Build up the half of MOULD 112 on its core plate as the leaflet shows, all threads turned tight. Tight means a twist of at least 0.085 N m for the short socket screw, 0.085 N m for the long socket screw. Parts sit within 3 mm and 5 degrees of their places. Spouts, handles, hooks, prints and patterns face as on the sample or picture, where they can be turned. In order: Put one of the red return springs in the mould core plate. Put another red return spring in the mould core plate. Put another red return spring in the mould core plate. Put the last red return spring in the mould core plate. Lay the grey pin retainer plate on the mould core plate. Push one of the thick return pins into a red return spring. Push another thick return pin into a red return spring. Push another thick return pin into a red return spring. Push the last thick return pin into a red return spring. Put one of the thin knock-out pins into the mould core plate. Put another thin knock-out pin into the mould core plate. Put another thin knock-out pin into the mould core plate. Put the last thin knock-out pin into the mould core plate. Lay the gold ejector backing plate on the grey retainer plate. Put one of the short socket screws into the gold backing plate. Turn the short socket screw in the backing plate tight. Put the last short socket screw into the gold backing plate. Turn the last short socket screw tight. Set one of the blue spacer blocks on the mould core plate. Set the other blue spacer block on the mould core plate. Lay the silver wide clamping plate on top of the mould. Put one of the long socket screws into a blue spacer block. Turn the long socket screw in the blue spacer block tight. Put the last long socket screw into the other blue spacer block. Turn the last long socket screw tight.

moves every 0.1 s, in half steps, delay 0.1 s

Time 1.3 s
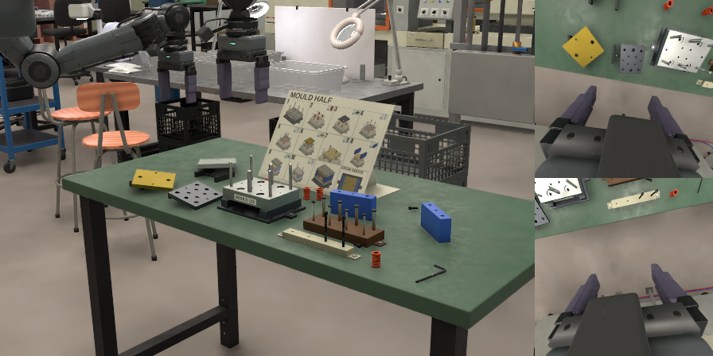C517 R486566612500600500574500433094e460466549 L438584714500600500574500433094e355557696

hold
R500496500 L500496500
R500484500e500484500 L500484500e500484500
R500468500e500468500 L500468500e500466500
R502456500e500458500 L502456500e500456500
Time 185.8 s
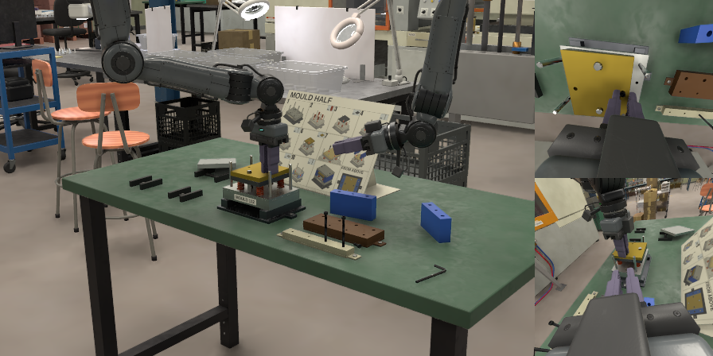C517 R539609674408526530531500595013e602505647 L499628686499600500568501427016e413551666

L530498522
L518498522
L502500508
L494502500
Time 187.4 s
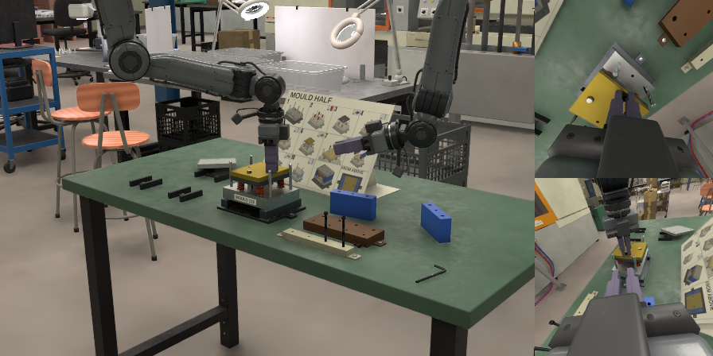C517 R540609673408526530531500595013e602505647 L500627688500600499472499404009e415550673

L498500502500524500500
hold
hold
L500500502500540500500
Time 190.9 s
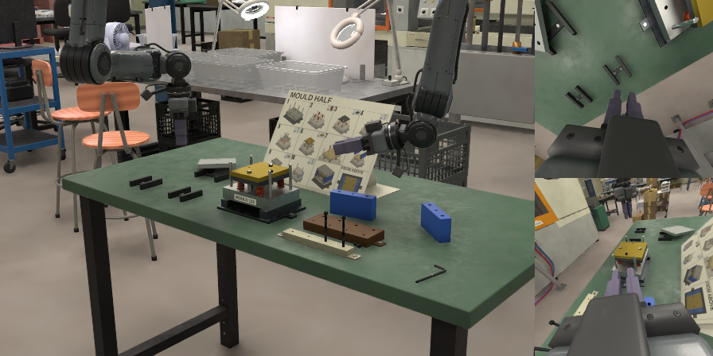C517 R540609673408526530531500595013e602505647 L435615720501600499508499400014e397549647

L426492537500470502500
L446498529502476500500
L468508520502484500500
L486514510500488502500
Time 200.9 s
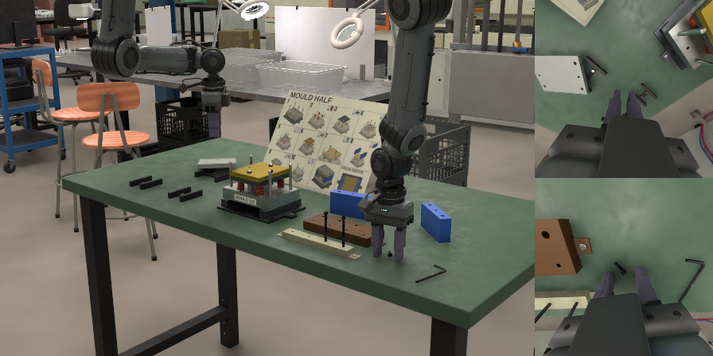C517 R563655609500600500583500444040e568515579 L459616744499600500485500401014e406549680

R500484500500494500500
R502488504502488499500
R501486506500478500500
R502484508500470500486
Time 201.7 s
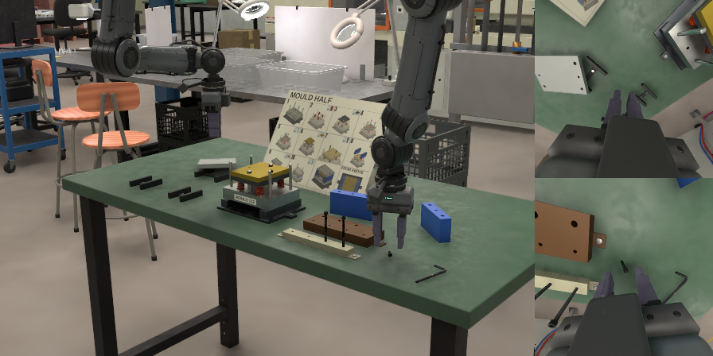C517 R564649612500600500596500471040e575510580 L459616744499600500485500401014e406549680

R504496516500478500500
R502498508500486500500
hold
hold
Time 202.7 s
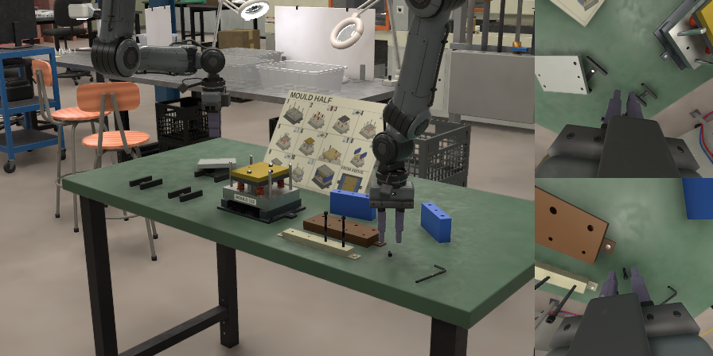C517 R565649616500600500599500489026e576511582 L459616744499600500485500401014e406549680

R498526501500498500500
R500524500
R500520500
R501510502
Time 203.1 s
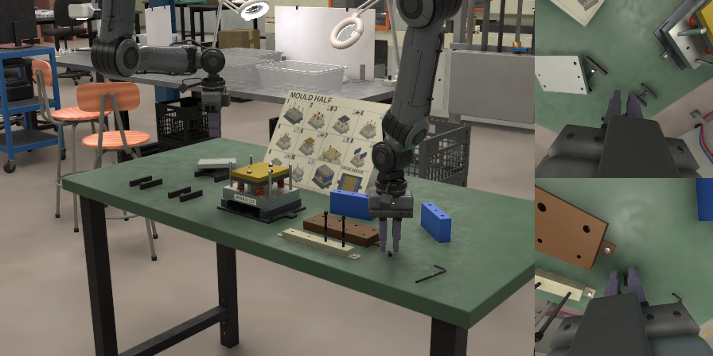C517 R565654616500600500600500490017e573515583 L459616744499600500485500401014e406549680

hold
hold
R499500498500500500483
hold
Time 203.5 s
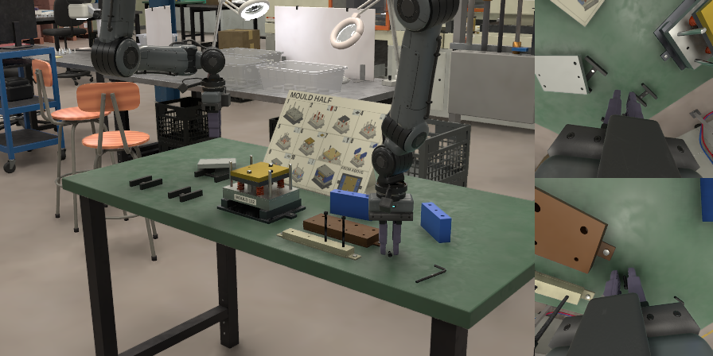C517 R565655616500600500600500490017e573516584 L459616744499600500485500401014e406549680

R500500500
hold
hold
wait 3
R500490500 L505498493498504496514
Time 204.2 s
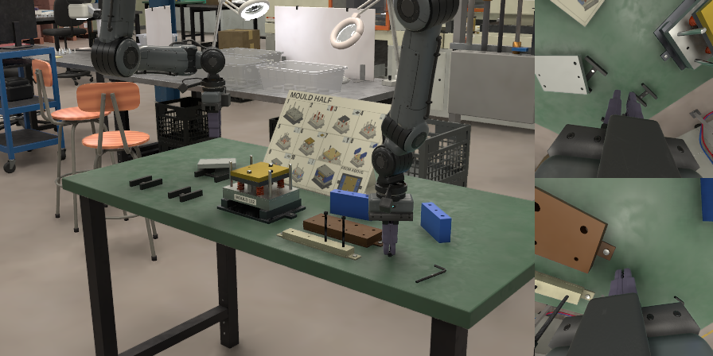C517 R565655616500600500600500490003e573516583 L459616744499600500485500401014e406549680

R500480500 L512494480498508492500
R500478500503506501500 L526490461498514488500
R494478506506514503500 L535486447495520482500
R484478516508522507500 L542482438495524478500
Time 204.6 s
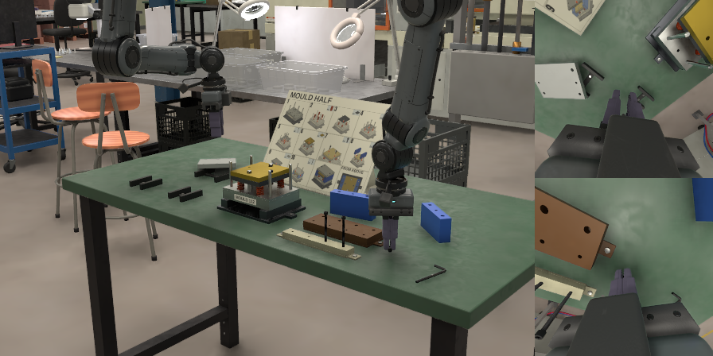C517 R565652616500600501599500489003e574514582 L462615739505600498479500402023e407549675

R479476528511530508500 L546482434495526475500
R468476538511534508500 L544480435497526474500
R465478540512534509500 L545480432497524474500
R466478542513534511500 L545480432500524475500
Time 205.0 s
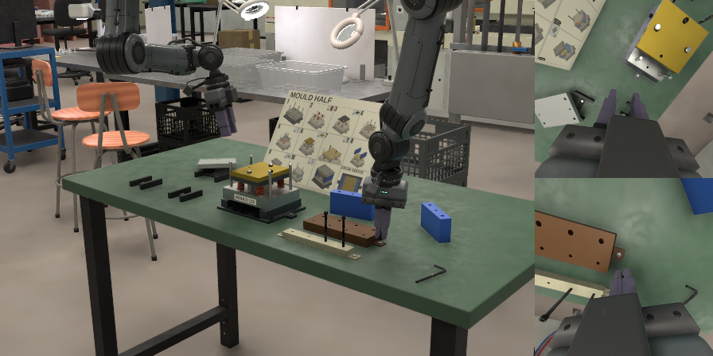C517 R560647621496600509595507468003e574511579 L472610725522597493460502408028e413546664

R466478542512534509500 L545480432502526474500
R464478543511534512500 L543480433501526472500
R464478543509534513500e491500491 L545480432501524472500
R468476541509534513500e492500493 L546480434503522471500
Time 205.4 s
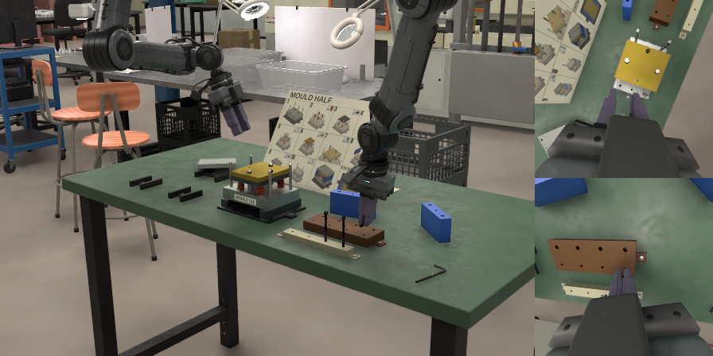C517 R552642631491598519582518446003e571510577 L481606710539591487445512417028e406543658

R465478540510534515500 L544478435504522470500
R465478540510534515500 L541478434507522471500
R465478540509532516500 L541480437506520474500e477480474
R465478540508532519500 L536488449506516478500e488484479
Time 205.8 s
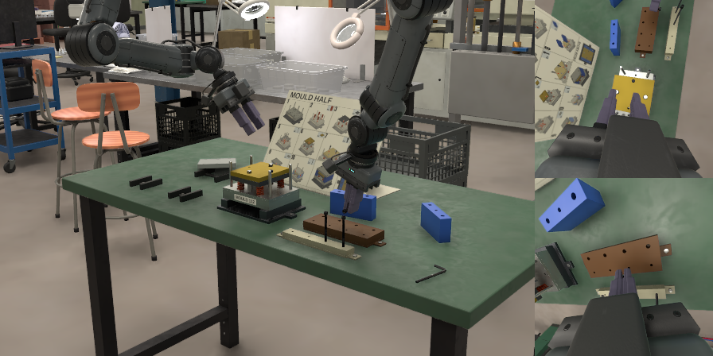C517 R545637640487595529562531428003e568510574 L491601695555581482436528429028e398539653

R466476542508532519500 L534498463505510484500
R466476542508532519500 L525510479502504492500
R466476542509532520500 L519516489
R465478540509530520500 L511510496
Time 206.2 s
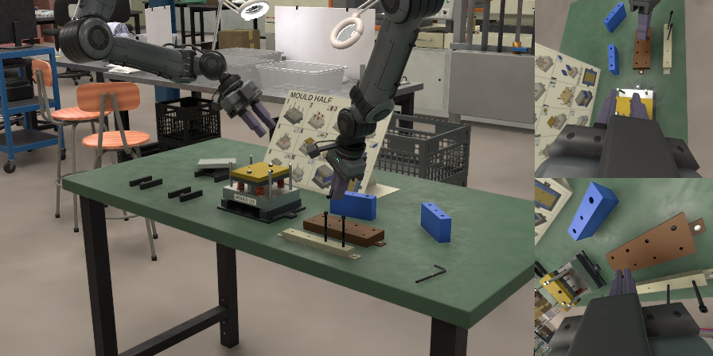C517 R537631649483591539538542418003e563512572 L498601687563575479434538435028e397537650

R468476541507530521500 L504504498
R466476542505530522500
R466476542505530522500
R465476540506528524500
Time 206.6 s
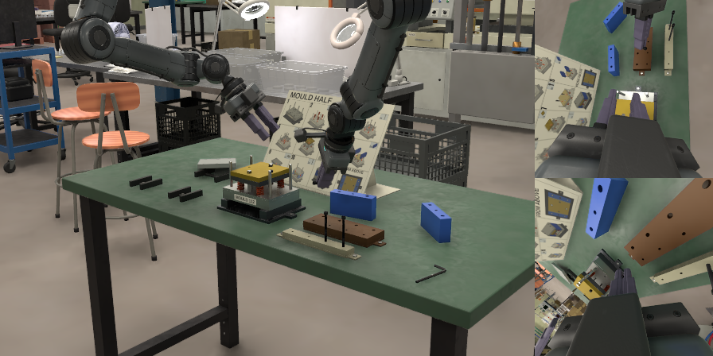C517 R529626658478585548510551414003e557514571 L500602686563575479434538435028e397537650

R464476538506528524500
R467476539505528525500
R466476542505526525500
R468476541505526527500
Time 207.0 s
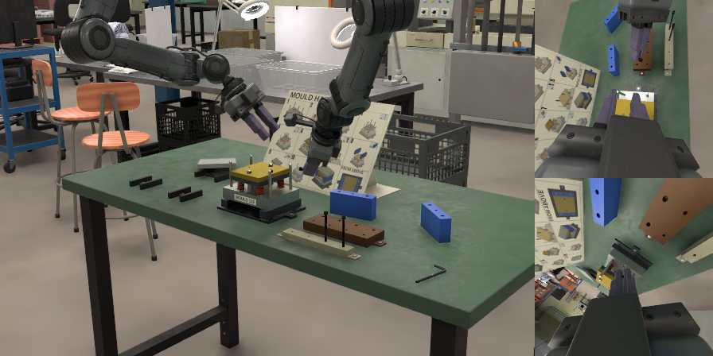C517 R521621667475579556481553417003e550517570 L500602686563575479434538435028e397537650

R465476540504526528500e474514503
R465476540504524528500
R466476542504524528500
R468476538504524528500
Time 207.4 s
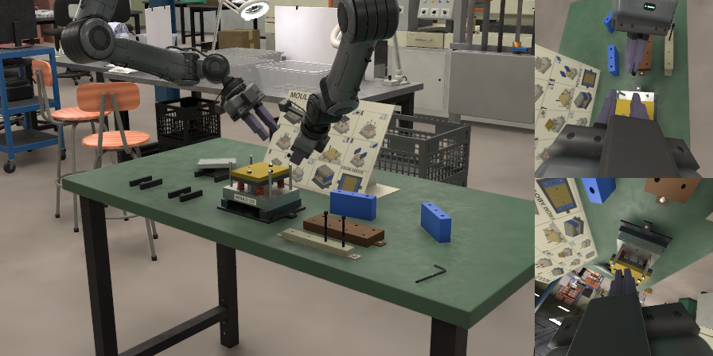C517 R514616676471571564455549425003e543521571 L500602686563575479434538435028e397537650

R470478532503520526500
R478484523502514520500
R488490516501508511500
R495496507500504504500
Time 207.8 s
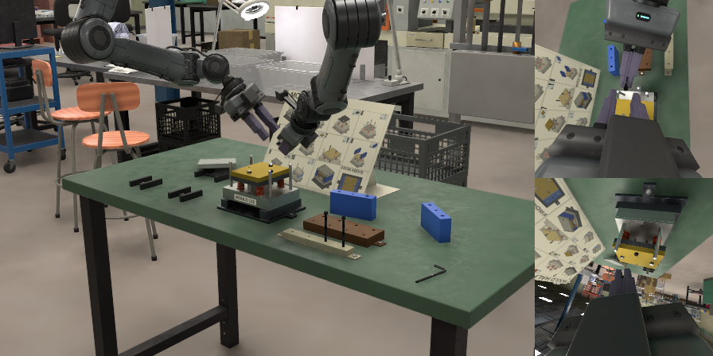C517 R508611683469564570436540435003e537524572 L500602686563575479434538435028e397537650

hold
hold
hold
L508510498500500500492
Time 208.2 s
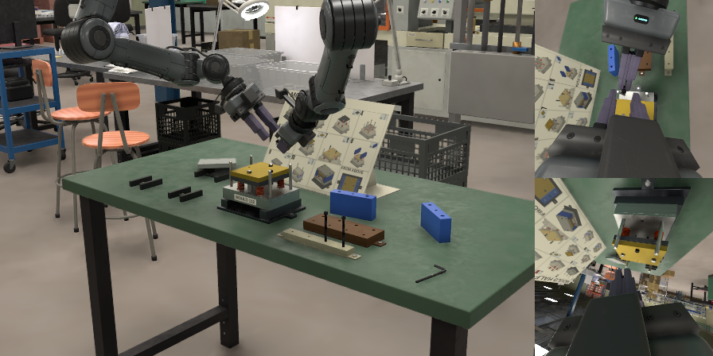C517 R507610684469563571434539436003e536524572 L500602686563575479434538435028e397537650

L515518494
L519520494501500502500
L517520493
L510512497
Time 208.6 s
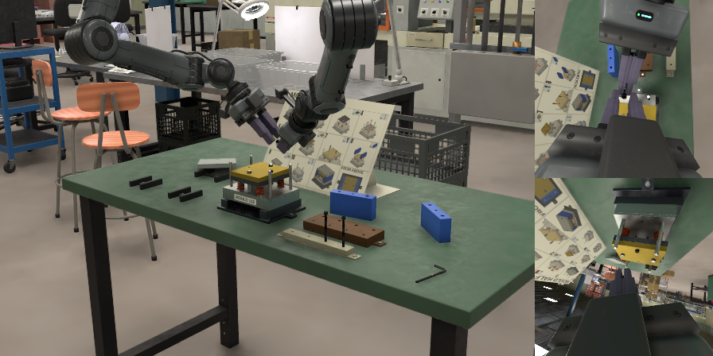C517 R507611684469563571434539436003e536524572 L503606685563575480434538436020e399538651

hold
L500500500
L499500498502500499480
hold
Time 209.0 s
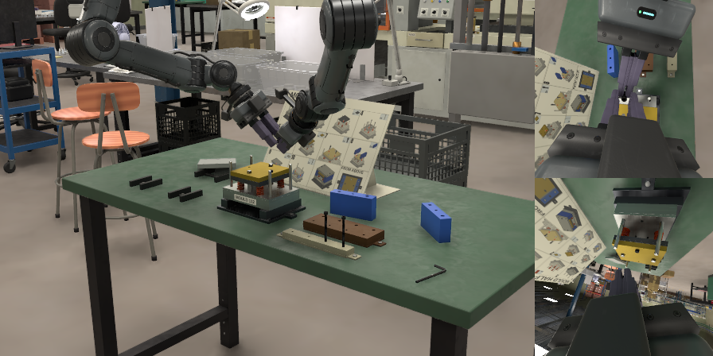C517 R507611684469563571434539436003e536524572 L504607685563575480434538436013e400538651

L500500500500500500500
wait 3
R500500500500500500510
hold
hold
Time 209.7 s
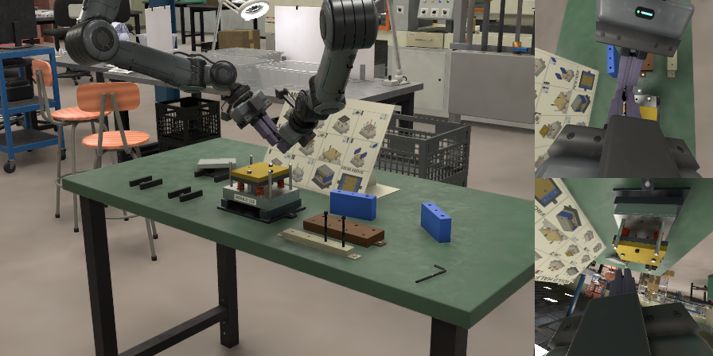C517 R507611684468564571434538436003e536524572 L504607685563575480434538436009e399538651

hold
hold
hold
R502496495
R506486485
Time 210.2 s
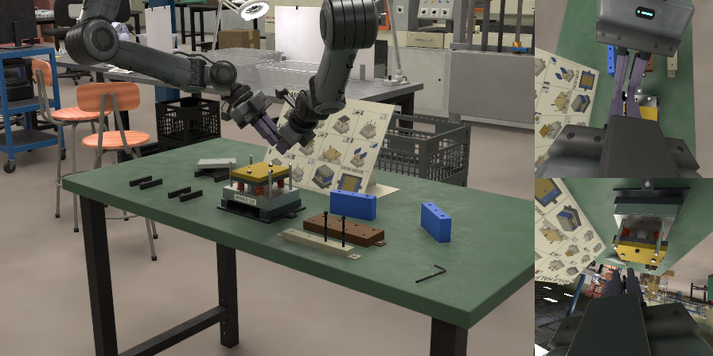C517 R507610684468563571434538436013e536524572 L504607685563575480434538436009e399538651

R510480481 L498496501
R508478482 L492490502
R514482483 L490488503498496505500e500492488
R526488477 L492488502496492509500e509492484
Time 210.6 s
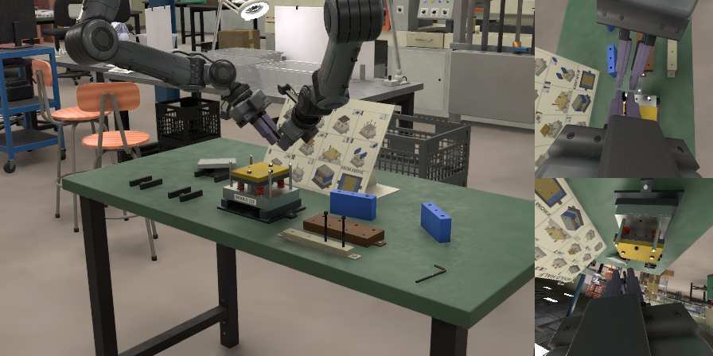C517 R509607681469564570434539436013e538520569 L503606685563575480434538436009e399538651

R549496464 L496492505494488515500
R564506454 L490496510494482522500
R563510456 L484500516492476527500
R545510466 L478508521493474529500
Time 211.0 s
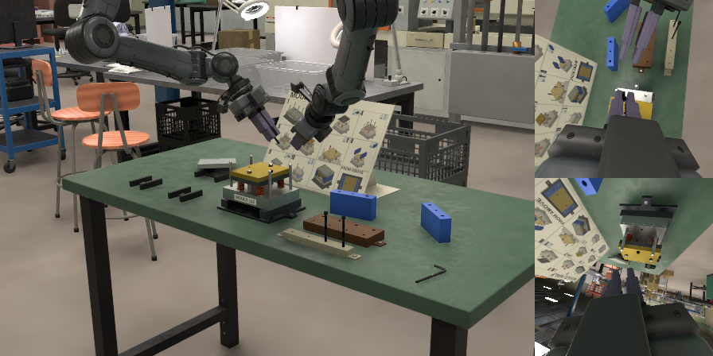C517 R518606673468564570434538436013e544513565 L501604686556581483436528428009e401536648

R523506483 L473512526493474529500
R509502495 L471514527495474528500
L475514525497474527500
L473514526497474527500
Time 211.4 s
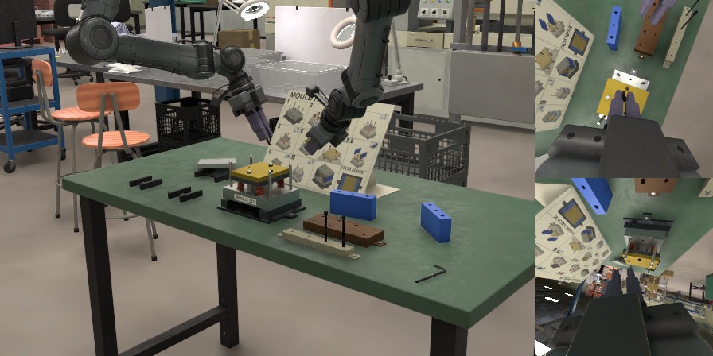C517 R525607668468563571434539436013e548510564 L496606691540591488448511415009e399538652

L473514526498472526500
R500500500 L475514525501472527500
L473514526501472527500
L475514525502472524500
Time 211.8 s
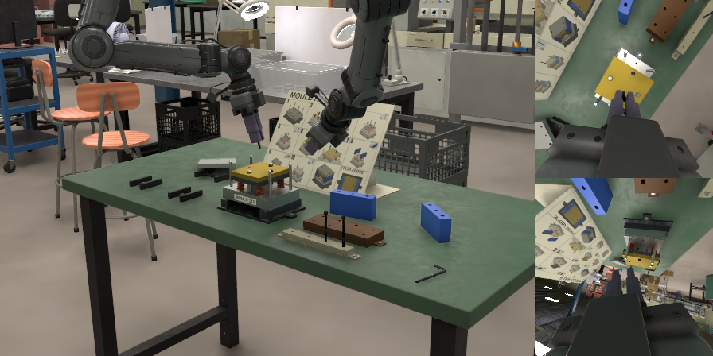C517 R525607668468563571434538436013e548510564 L490609697522597493466501406009e394544668

L480516518504472523500
L484518513504474523500
L490516510503480519500
L496514505503486510500
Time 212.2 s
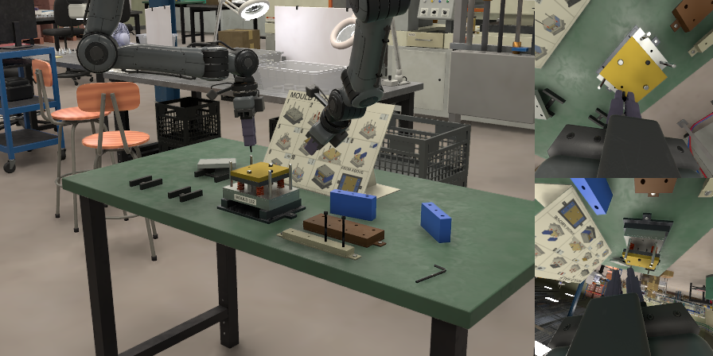C517 R525607668469563571434539436013e548510564 L485613701505600499487499401009e395548686

L496514502502494504500
L499516498
L502514499500500500500
hold
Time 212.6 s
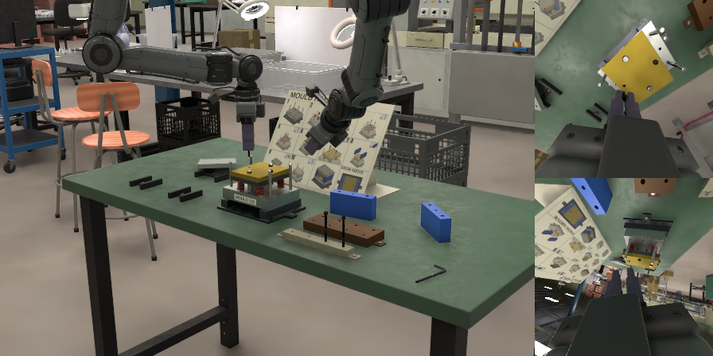C517 R525607668468563571434538436013e548510564 L484616702500600500493500400009e397549689

hold
hold
L499508498
L497518499
